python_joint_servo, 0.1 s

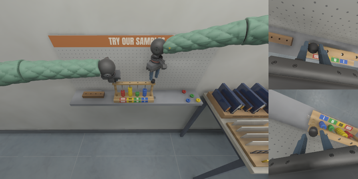R joints 109 39 -118 110 -81 70 -148, 735 -137 210, 0 0 -100, -56 83 0, 38. L joints 85 47 -95 124 47 -79 -97, 737 134 194, 57 0 -82, 0 -100 0, 29. Torso joints 757. Base. Head 0 44. Camera 148 0 670, 71 -1 -70, -1 -100 0
right.servo_j([1.903, 0.674, -2.054, 1.913, -1.419, 1.229, -2.583])
right.gripper.move(0.038)
left.servo_j([1.483, 0.817, -1.653, 2.167, 0.823, -1.377, -1.694])
left.gripper.move(0.029)
torso.move(0.757)
base.move(0.000, 0.000, 0.000)
head.move(-0.009, 0.764)

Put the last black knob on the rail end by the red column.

right.servo_j([1.903, 0.674, -2.054, 1.914, -1.419, 1.229, -2.582])
left.servo_j([1.476, 0.817, -1.656, 2.165, 0.813, -1.372, -1.692])
left.gripper.move(0.023)
head.move(-0.007, 0.763)
